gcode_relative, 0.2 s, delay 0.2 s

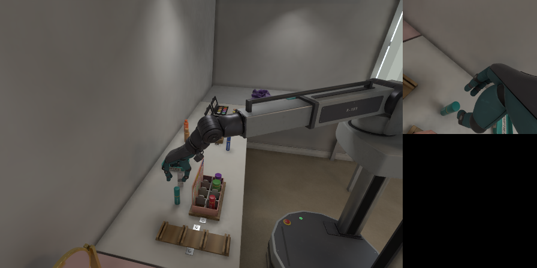R 785 311 906, 0 -1 -100, 100 -3 0, 38, tips 15 21 122, 24 74 123, 7 74 123, -9 31 78, -19 32 70. Base. Camera 602 887 1391, 15 -88 -46, -98 -18 2

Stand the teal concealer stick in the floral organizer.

G91 G1 X0.1 Y-0.2 Z-0.6 A0.0 B0.0 C0.0 S38.4
